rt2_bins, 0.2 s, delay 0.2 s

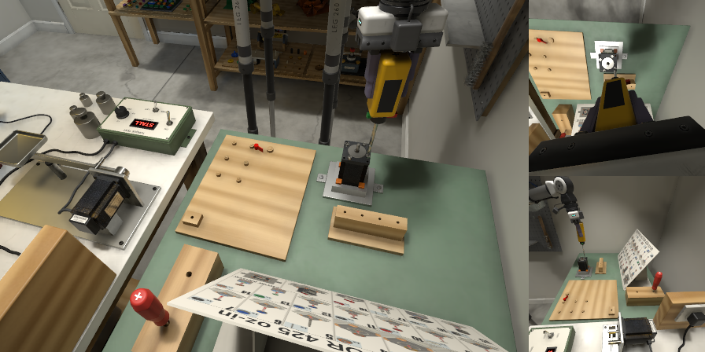R 631 300 282, 16 5 -99, -26 96 0, 42. Base. Camera 1103 255 612, -58 -23 -78, -29 96 -7

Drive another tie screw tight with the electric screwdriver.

0 128 128 124 128 128 128 181 128 128 128
